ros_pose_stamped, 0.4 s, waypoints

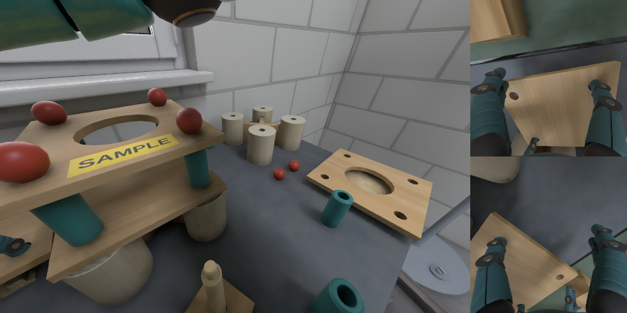R 413 127 78, -8 8 -99, -69 72 12, 126, tips 0 -76 145, 12 74 147, -12 74 147. L 561 240 76, -11 4 -99, 93 -36 -12, 126, tips 0 75 145, 12 -74 147, -12 -74 147. Base. Head -46 34. Camera 170 -63 304, 58 -59 -57, -72 -70 0
right_pose: {position: {x: 0.4128, y: 0.1267, z: 0.0779}, orientation: {x: 0.371, y: -0.927, z: -0.054, w: 0.023}}
right_gripper: {position: 0.1261}
right_thumb: {thumb_x: 0.0000, thumb_y: -0.0757, thumb_z: 0.1451}
right_index: {index_x: 0.0115, index_y: 0.0742, index_z: 0.1468}
right_middle: {middle_x: -0.0115, middle_y: 0.0738, middle_z: 0.1468}
left_pose: {position: {x: 0.5610, y: 0.2398, z: 0.0762}, orientation: {x: -0.823, y: -0.566, z: 0.033, w: 0.048}}
left_gripper: {position: 0.1261}
left_thumb: {thumb_x: 0.0000, thumb_y: 0.0750, thumb_z: 0.1451}
left_index: {index_x: 0.0115, index_y: -0.0743, index_z: 0.1468}
left_middle: {middle_x: -0.0115, middle_y: -0.0742, middle_z: 0.1469}
base: {forward: 0.0000, left: 0.0000, turn_left: 0.000}
head: {pan: -0.797, tilt: 0.601}

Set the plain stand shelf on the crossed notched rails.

right_pose: {position: {x: 0.4080, y: 0.1238, z: 0.1513}, orientation: {x: 0.355, y: -0.933, z: -0.049, w: 0.032}}
right_thumb: {thumb_x: 0.0000, thumb_y: -0.0747, thumb_z: 0.1456}
right_index: {index_x: 0.0115, index_y: 0.0741, index_z: 0.1469}
right_middle: {middle_x: -0.0115, middle_y: 0.0731, middle_z: 0.1467}
left_pose: {position: {x: 0.5669, y: 0.2467, z: 0.1537}, orientation: {x: -0.810, y: -0.584, z: 0.023, w: 0.042}}
left_thumb: {thumb_x: 0.0000, thumb_y: 0.0856, thumb_z: 0.1399}
left_index: {index_x: 0.0115, index_y: -0.0735, index_z: 0.1469}
left_middle: {middle_x: -0.0115, middle_y: -0.0741, middle_z: 0.1470}
base: {forward: 0.0001, left: 0.0001, turn_left: 0.000}
